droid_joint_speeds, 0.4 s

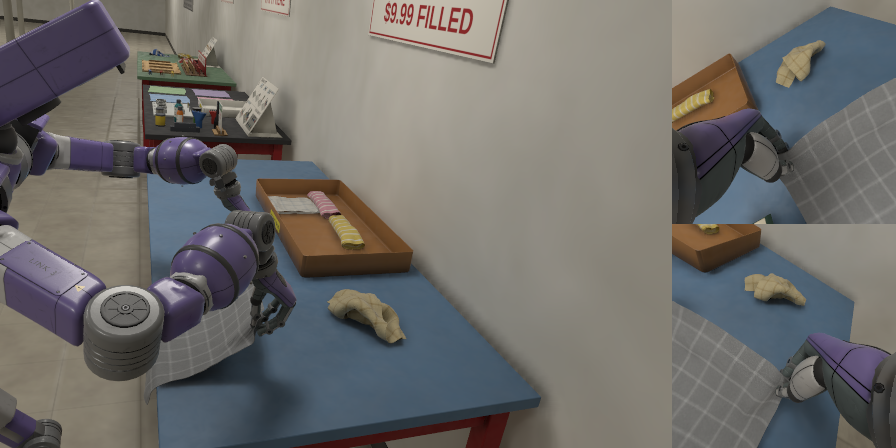R joints 98 43 -66 100 66 -84 53, 542 -139 113, -31 12 -94, 95 4 -31, 0, tips 14 41 125, 21 51 126, 4 50 125, -12 47 121. L joints 93 48 -59 99 66 -84 46, 542 186 113, -31 -12 -94, -95 4 31, 0, tips 16 -40 124, 22 -54 126, 4 -55 124, -13 -50 121. Torso joints 396. Base. Camera 328 -1007 694, 34 86 -37, 94 -32 12

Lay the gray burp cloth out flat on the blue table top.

[-0.07, -0.16, -0.06, -0.33, -0.15, 0.18, -0.15, 1.00, 0.000, 0.000, 0.000, 0.000, 0.000, 0.000, 0.000, 0.000, 0.000, 0.000, 0.000, 0.000, -0.05, -0.17, -0.07, -0.34, -0.16, 0.17, -0.16, 1.00, 0.000, 0.000, 0.000, 0.000, 0.000, 0.000, 0.000, 0.000, 0.000, 0.000, 0.000, 0.000, 0.000, 0.000, 0.000, 0.000]
